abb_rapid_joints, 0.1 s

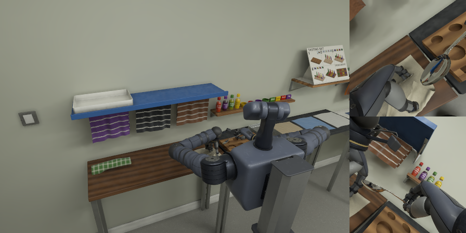R joints 76 74 -107 128 -37 -45 114, 541 -227 981, 71 20 -67, 65 18 74, 0, tips 15 42 123, 21 54 125, 4 56 125, -13 55 122, -28 55 110. L joints 72 14 -81 94 49 -85 82, 525 -47 895, -21 -12 -97, -98 -3 21, 73, tips 15 -2 125, 24 -92 125, 6 -89 125, -10 -40 66, -21 -39 60. Torso joints 682. Base. Camera -568 616 1816, 84 -29 -45, -32 -95 -1
T_ROB_R: MoveAbsJ [76.3,73.9,-106.8,128.4,-36.7,-44.8,114.3], vmax, fine, tool0;
T_ROB_R: g_MoveTo 0.0;
T_ROB_R: Set_thumb [15.0,42.0,123.0];
T_ROB_R: Set_index [21.1,54.4,124.5];
T_ROB_R: Set_middle [3.7,55.6,124.5];
T_ROB_R: Set_ring [-12.7,55.1,121.9];
T_ROB_R: Set_little [-28.1,55.3,109.6];
T_ROB_L: MoveAbsJ [71.8,14.3,-81.5,94.4,49.0,-85.0,82.4], vmax, fine, tool0;
T_ROB_L: g_MoveTo 73.2;
T_ROB_L: Set_thumb [15.2,-2.5,124.6];
T_ROB_L: Set_index [23.6,-92.2,125.4];
T_ROB_L: Set_middle [5.8,-89.2,125.2];
T_ROB_L: Set_ring [-9.7,-40.1,66.2];
T_ROB_L: Set_little [-21.4,-39.2,59.6];
Set_torso [681.9];
Set_base [0.0,0.0,0.0];

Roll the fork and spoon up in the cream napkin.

T_ROB_R: MoveAbsJ [76.3,74.0,-106.8,128.4,-36.7,-44.8,114.4], vmax, fine, tool0;
T_ROB_R: Set_thumb [15.3,55.1,117.9];
T_ROB_R: Set_index [20.3,44.6,120.5];
T_ROB_R: Set_middle [4.0,54.3,123.5];
T_ROB_R: Set_ring [-12.6,53.9,121.5];
T_ROB_R: Set_little [-28.3,55.2,109.3];
T_ROB_L: MoveAbsJ [72.3,13.1,-80.8,91.7,51.8,-85.7,80.3], vmax, fine, tool0;
T_ROB_L: g_MoveTo 65.5;
T_ROB_L: Set_thumb [15.1,-6.5,124.5];
T_ROB_L: Set_index [23.5,-87.1,125.4];
T_ROB_L: Set_middle [6.8,-84.2,125.2];
T_ROB_L: Set_ring [-9.8,-40.2,66.0];
T_ROB_L: Set_little [-21.0,-39.3,59.4];
Set_base [0.1,0.0,0.0];
